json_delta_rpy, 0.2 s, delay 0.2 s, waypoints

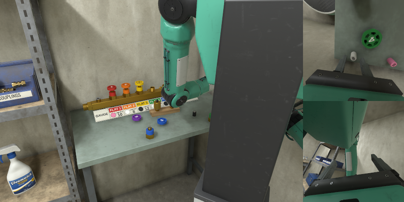R 158 24 331, -13 79 60, 90 -16 41, 110. L 553 104 36, 15 -11 -98, 59 81 0, 42. Base. Camera -581 -16 609, 77 45 -45, 49 -87 -2

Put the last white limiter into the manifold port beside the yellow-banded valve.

{"right": {"position": {"x": -0.5, "y": 0.8, "z": 0.1}}, "left": {"position": {"x": 0.1, "y": -0.7, "z": -7.6}, "rotation": {"roll": 0.2, "pitch": 0.2, "yaw": -0.1}}, "base": {"forward": -0.3, "left": 0.5, "turn_left": 0.0}}
